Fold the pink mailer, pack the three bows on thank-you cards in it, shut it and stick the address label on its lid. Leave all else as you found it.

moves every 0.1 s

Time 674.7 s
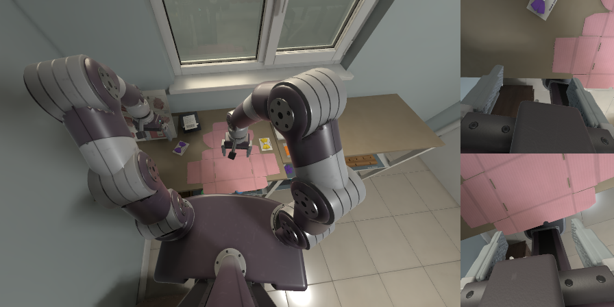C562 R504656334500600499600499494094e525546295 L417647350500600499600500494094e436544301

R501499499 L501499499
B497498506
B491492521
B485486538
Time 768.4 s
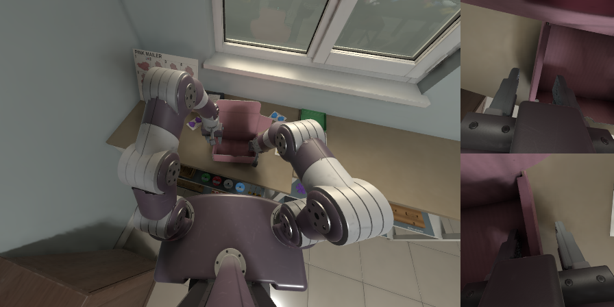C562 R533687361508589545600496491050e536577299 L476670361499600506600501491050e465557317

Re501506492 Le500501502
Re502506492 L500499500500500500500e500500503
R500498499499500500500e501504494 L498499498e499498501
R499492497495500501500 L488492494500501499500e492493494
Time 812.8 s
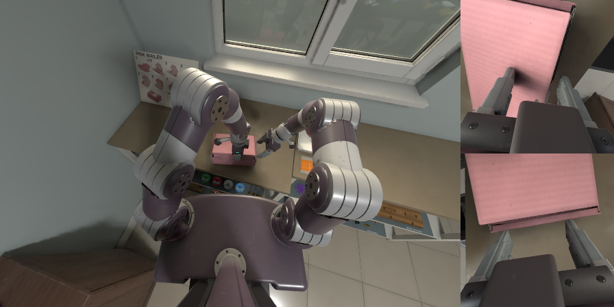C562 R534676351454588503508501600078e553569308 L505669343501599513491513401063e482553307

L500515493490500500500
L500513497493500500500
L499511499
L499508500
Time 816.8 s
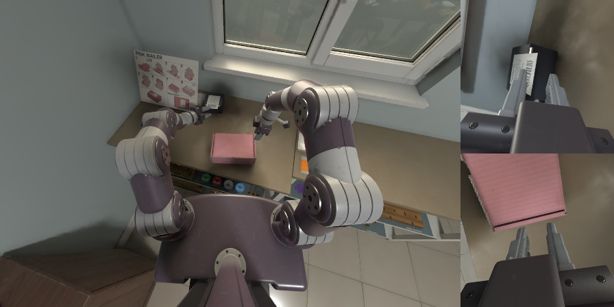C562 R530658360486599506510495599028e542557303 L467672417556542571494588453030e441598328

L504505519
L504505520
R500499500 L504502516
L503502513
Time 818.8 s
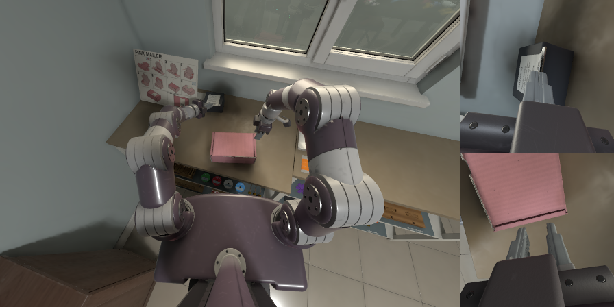C562 R530657361486599506510495599028e542557303 L469670429557539572494590456000e442604334

hold
hold
L500508497
L500500494
L499484490
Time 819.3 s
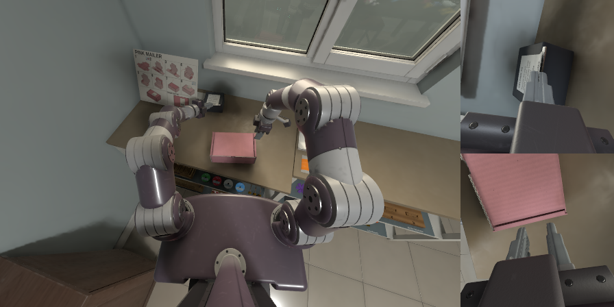C562 R530657361486599506510495599028e542557303 L469670429557539572494590456000e442604334

L499468485
L498457483499500500500
L502459481499500500500
L505462475
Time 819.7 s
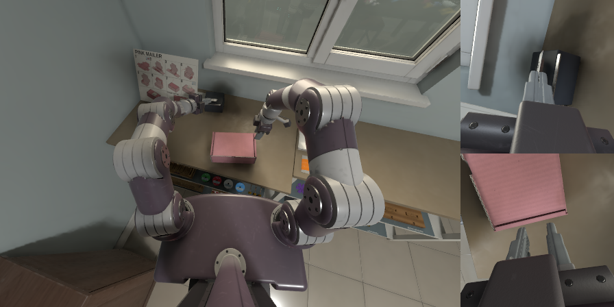C562 R530656360486599506510495599028e542557302 L468655422556541572494589454000e442587327

L511471463498500500500
L517483449498499500500
L521492440497499500500
L523496439497499500500
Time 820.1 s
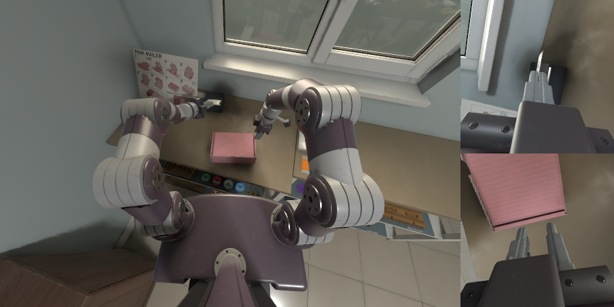C562 R530657360486599506510496599028e542557302 L474647402554543572495587452000e446572312

L523498439497499500500
Re500501501 L523499439497500500500e511477464
L523498439497500500500
L523498440497499500500
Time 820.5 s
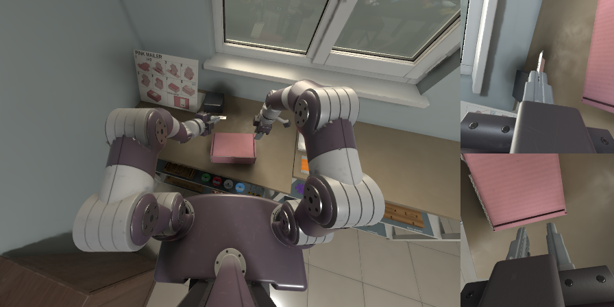C562 R530658360486599506510496599028e542558302 L483646376552546572496586448000e451563294

L526500444497499500500
L532502454498499500500
L539507468498500500500
L543509484498500500500
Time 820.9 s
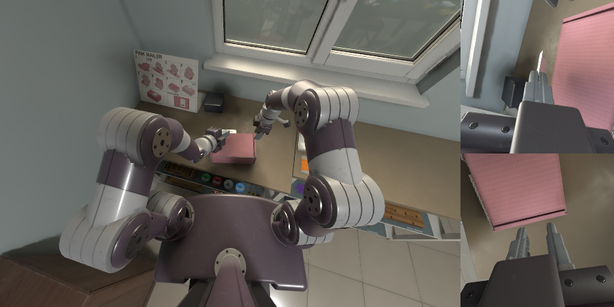C562 R530658361486599506510495599028e542558303 L496647357550548572497584446000e458557288

L535508493498500500500
L518504496
hold
hold
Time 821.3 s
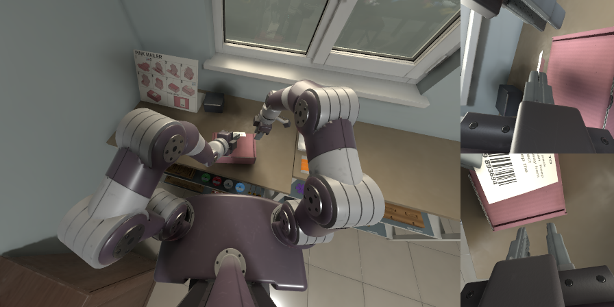C562 R530658361486599506510495599028e542558303 L505650355550549571497583444000e462558288

hold
L500505495500501499500e503503505
Re500500501 L500510492e506503512
Re500501500 L500513492500501500500e509505515
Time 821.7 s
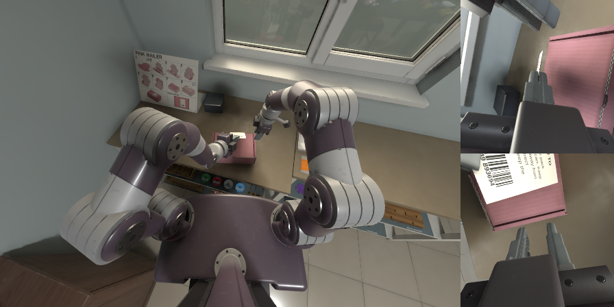C562 R530658361486599506510495599028e542558303 L505652354551549571498583444000e464560290

Re500502499 L500514493e509507515
L500514492
R497499499 L500512491
R482502500 L499512490
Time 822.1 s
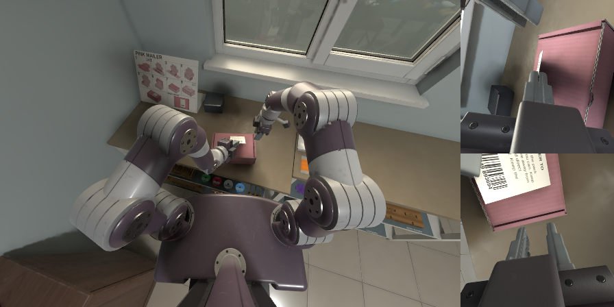C562 R529658361486599506510495599028e541559302 L505659350551549570497583444000e467563295

R466505503 L499513490
R458507504 L499513492
R457509504 L499514493
R465514503 L499514494
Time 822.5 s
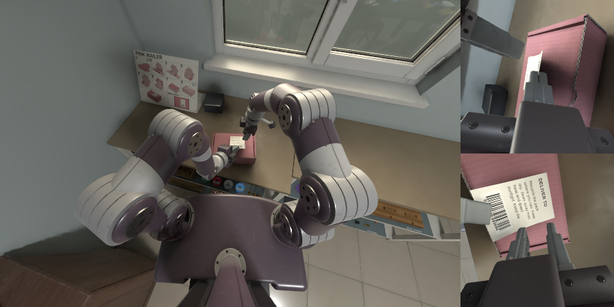C562 R514662363487599506510495599028e534562306 L505665347551549570497583444000e469568297

R474521502 L500513495
R486525500 L500512496
R496524499 L500510497
R500519499 L500506497
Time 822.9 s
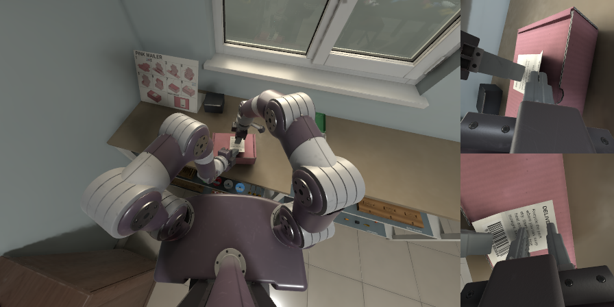C562 R507672363487599506509496599028e529568310 L504670346551549570497583444000e471573299

R500512499
R500506499
hold
hold
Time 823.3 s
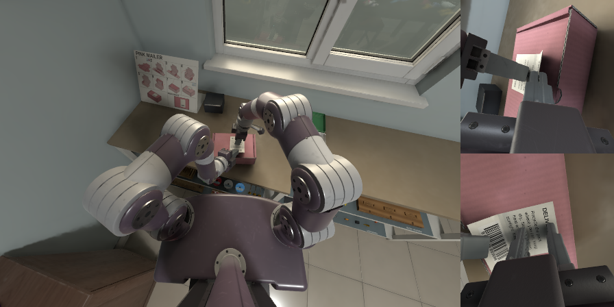C562 R507674364487599506510496599028e529570312 L504671346551549571497583445000e471574300

R500505499 L500499499500500500512
hold
hold
hold
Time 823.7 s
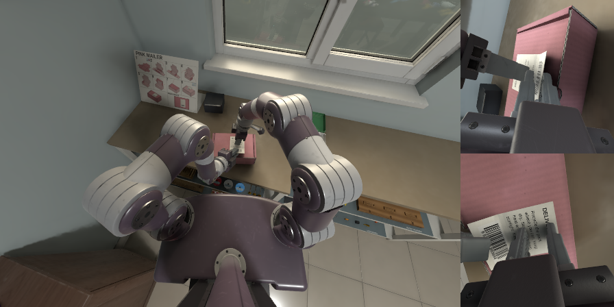C562 R507674364487599506510495599028e529570312 L504671346551549571497583445012e471574300

L496497495
L489492488
L477487488
L462483495
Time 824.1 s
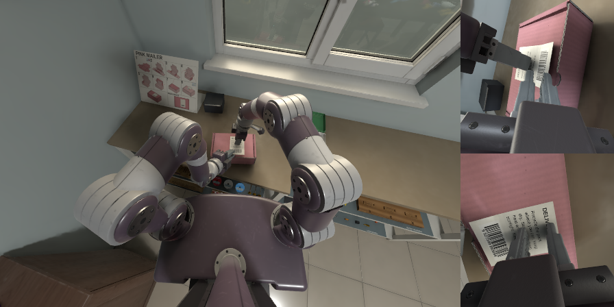C562 R506674364486599506510495599028e529570312 L497667342551549571497583444012e467571298

R500501499 L451481501
R500494498 L448481504500500500500
R500487493 L446481504500500501500
R500484485 L446480503
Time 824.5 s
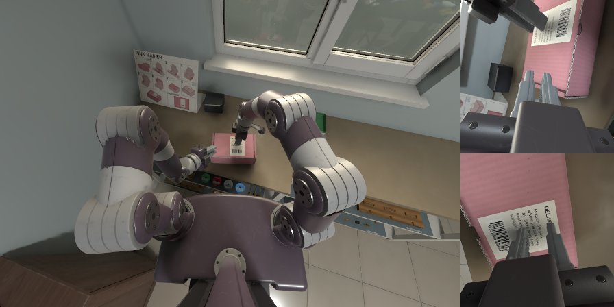C562 R507670361486599506510495599028e530568309 L475658343551549570497583444012e448562296

R500489477 L458484501
R499496472 L480492500
R500505476 L495498501
R501513486
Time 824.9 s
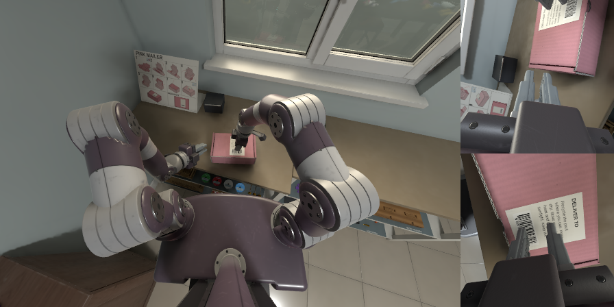C562 R506670352486599507510495599028e530563303 L467656344551549570497583444012e440559294

R500515495
R500513498
R500507499
hold
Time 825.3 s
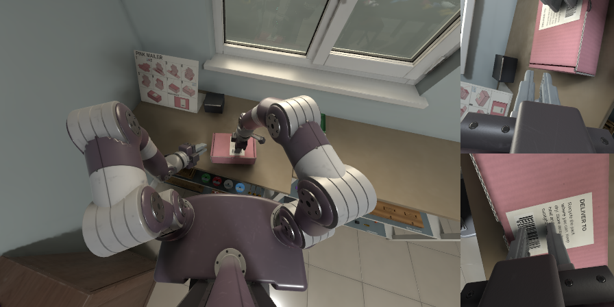C562 R506674351486599506510495599027e529565304 L467656344551549570497583444012e440559294

R501496499
R501483499
R500478500
R500487499
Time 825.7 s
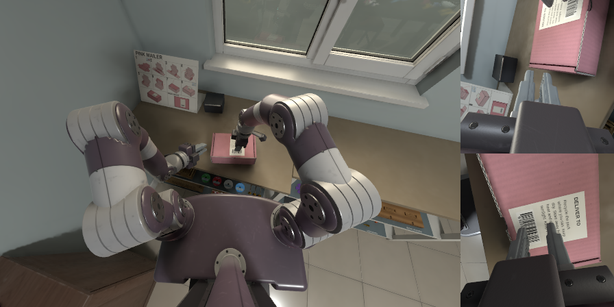C562 R506668351486599506510495599028e530562302 L467656344551549570497583444012e440559294

hold
hold
hold
R519490493502501500532e512495484 L486491501500500500540
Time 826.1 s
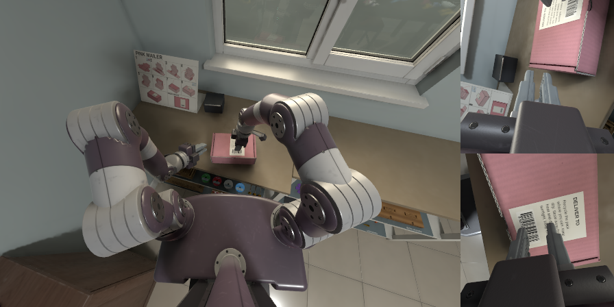C562 R507668351486599506510495599030e530561301 L466655344551549570497583444015e440559293

R537480487504503500500 L471483503500500500540
R544476483505505501500 L466480502500500500530
R544476483504505500500 L466480503
R544477485503505500500 L466481504
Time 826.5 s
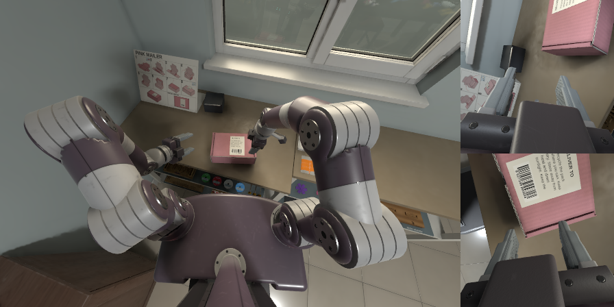C562 R525657345486598514516488598060e540554288 L452646346551549570497583444060e434553289

R544477485504505499500 L467482503
R544478484504505499500e508493481 L480489502500500501500e489490501
R541479484503504499500 L493496500
R526487490502502499500
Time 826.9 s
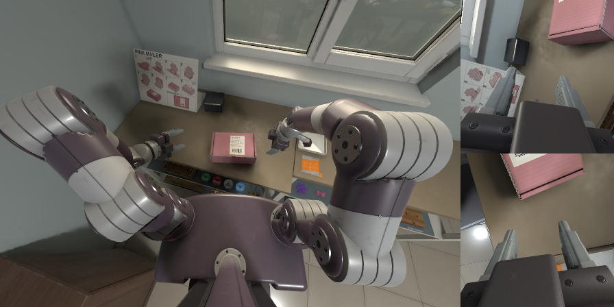C562 R542646338486597521523482596060e546545275 L445641347551549570496583444060e430548288

R510495496
hold
hold
hold
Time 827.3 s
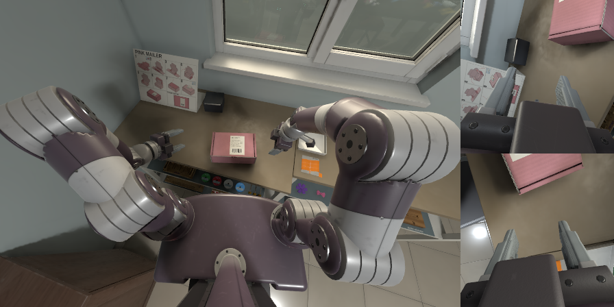C562 R543646338487597521522482596060e546544274 L445641347551549570497583444060e430548288

hold
R501499499
hold
R501499500
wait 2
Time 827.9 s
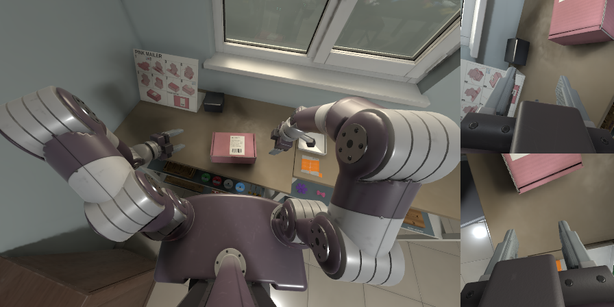C562 R544646338487597521522482596060e546544275 L445641347551549570497583444060e430548288

hold
hold
hold
hold
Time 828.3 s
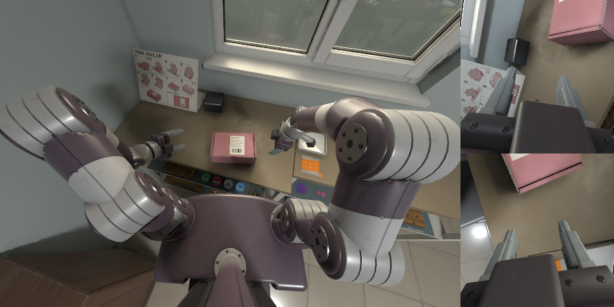C562 R544646338487597521522482596060e546544275 L445641347551549570497583444060e430548288

hold
hold
hold
hold
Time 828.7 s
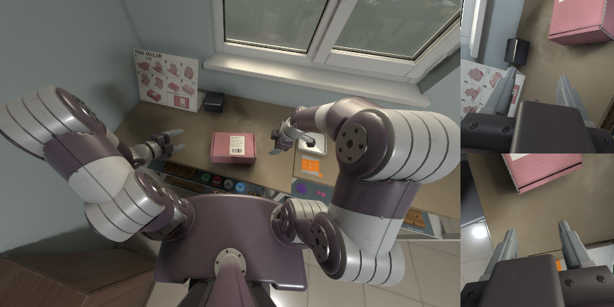C562 R544646338487597521522482596060e546544275 L445641347551549570497583444060e430548288

done
